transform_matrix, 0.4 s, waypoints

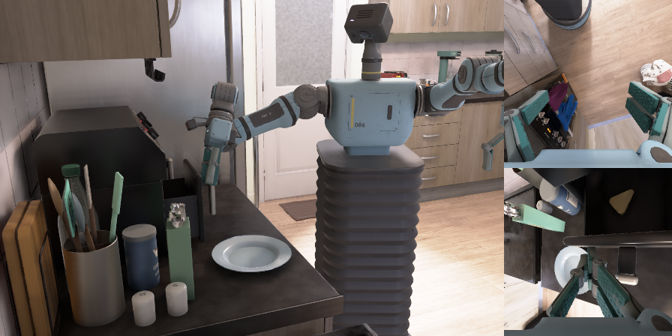R 442 -481 172, 51 -15 -85, -83 -35 -43, 0. L 553 212 221, 0 0 -100, 0 100 0, 120. Camera 1483 -312 500, -96 -6 -28, -5 100 -2
right matrix: 0.233 -0.830 0.507 0.442 -0.924 -0.351 -0.150 -0.481 0.302 -0.434 -0.849 0.172; gripper: 0.000
left matrix: -1.000 0.000 0.000 0.553 0.000 1.000 0.000 0.212 0.000 0.000 -1.000 0.221; gripper: 0.120

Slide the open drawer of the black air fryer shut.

right matrix: 0.183 -0.836 0.517 0.464 -0.919 -0.333 -0.213 -0.532 0.350 -0.436 -0.829 0.171
left matrix: -1.000 0.000 -0.001 0.553 0.000 1.000 0.000 0.212 0.001 0.000 -1.000 0.221
